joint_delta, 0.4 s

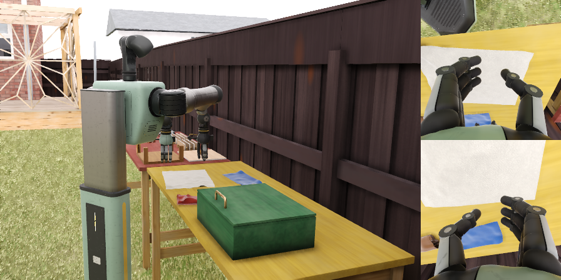R joints 95 2 -114 60 -71 16 108, 627 -31 117, 1 0 -100, 75 67 1, 36, tips 0 -28 145, 23 26 147, 0 26 146, -23 26 147. L joints 98 30 -112 108 -71 1 29, 480 135 113, -1 1 -100, 74 67 0, 36, tips 0 28 145, 23 -26 147, 0 -26 147, -23 -26 147. Torso joints 789. Base. Camera -1277 -1286 634, 83 53 -18, 54 -84 1

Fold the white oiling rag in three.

R478489491474514495491499t500500500i500501500m500500500r500500500 L478491491477514485487501t500500500i500500499m500500500r500500500
